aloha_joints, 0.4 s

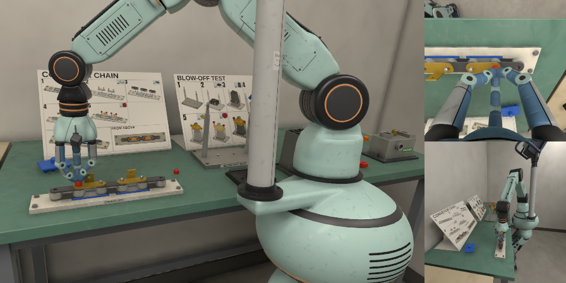R joints -69 43 87 -8 48 13, 192 536 69, 0 1 -100, 49 87 0, 0, tips 0 -6 147, 8 5 147, -6 4 148. Torso joints 290. Base. Camera -544 528 394, 87 -40 -31, -39 -92 7
[-1.201, 0.749, 1.511, -0.146, 0.838, 0.235, 0.00, 0.000, -0.006, 0.147, 0.008, 0.005, 0.147, -0.006, 0.004, 0.148, 0.290, 0.000, 0.000, 0.000]

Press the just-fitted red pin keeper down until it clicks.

[-1.199, 0.768, 1.508, -0.148, 0.824, 0.236, 0.00, 0.000, 0.004, 0.143, -0.001, -0.001, 0.142, 0.004, -0.002, 0.142, 0.290, 0.000, 0.000, 0.000]
